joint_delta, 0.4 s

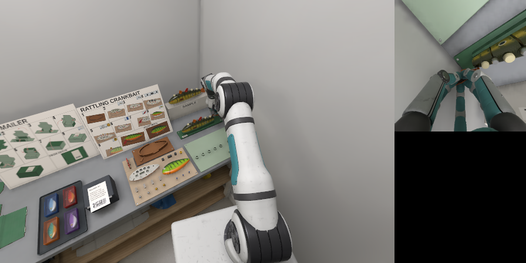R joints 7 58 63 -21 54 -8, 766 -156 79, 9 -30 -95, 97 23 1, 7, tips 0 -9 146, 11 -3 147, 7 11 147, -7 11 147, -12 -4 146. Torso joints 699. Base. Camera 19 167 814, 63 -16 -76, -25 -97 0

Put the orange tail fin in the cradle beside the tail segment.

R502482539497454447493t500502498i496504497m498496498r502496497l503504498 B500500500
